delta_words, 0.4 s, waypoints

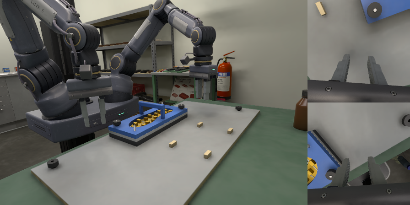R -177 175 503, 0 100 0, -93 0 -37, 33. L 181 175 722, -1 100 0, -43 0 90, 33. Base. Camera 266, -2 25 97, 100 6 0

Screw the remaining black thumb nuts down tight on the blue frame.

R left 46 down 13 near 58 ccw 52 L right 91 down 13 away 20 ccw 51 B500500500
